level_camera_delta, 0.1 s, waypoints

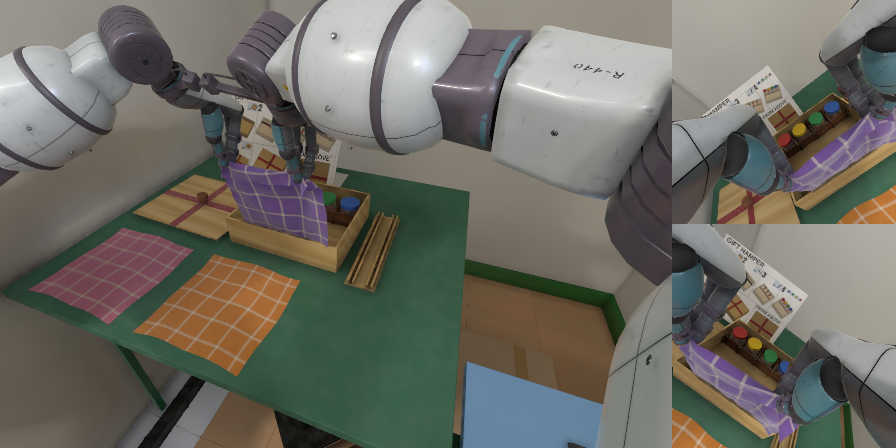R -71 305 578, 1 100 0, 28 0 96, 0, tips 19 49 153, 28 64 155, 6 62 153. L -223 303 634, 0 100 0, -44 0 -90, 0, tips 17 -46 155, 27 -61 154, 6 -61 154. Base. Camera 1376, 1 60 80, 100 -1 0

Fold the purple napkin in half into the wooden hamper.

R508491466499497500500t505526489i500480491m501494497 L507491466498496500501t507463486i502517493m501508496 B501500500
